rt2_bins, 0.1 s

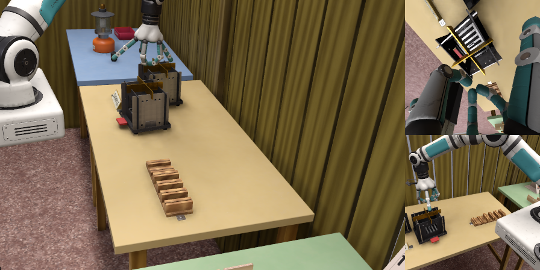R 557 377 1076, -12 -9 -99, 0 -100 9, 13, tips 0 -15 133, 113 -37 129, 9 12 133, -9 12 133, -113 -37 129. Base. Camera -4 -1126 1637, 42 78 -47, 89 -45 7

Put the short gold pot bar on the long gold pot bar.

1 128 128 128 128 128 128 233 128 128 128 128 128 128 128 128 128 128 128 128 128 128 128 128 128 128
